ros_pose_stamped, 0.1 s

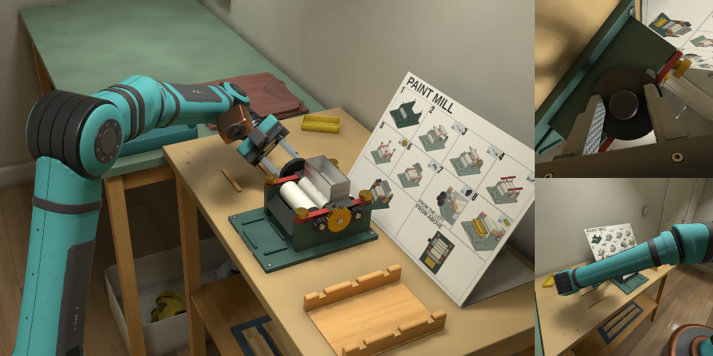R 616 427 74, 48 -80 -37, 75 16 64, 42. Camera 280 -737 844, 20 81 -55, 97 -23 1
pose: {position: {x: 0.6158, y: 0.4271, z: 0.0742}, orientation: {x: 0.645, y: 0.517, z: -0.075, w: 0.557}}
gripper: {position: 0.0416}

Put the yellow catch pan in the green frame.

pose: {position: {x: 0.6123, y: 0.4351, z: 0.0767}, orientation: {x: 0.645, y: 0.517, z: -0.075, w: 0.557}}
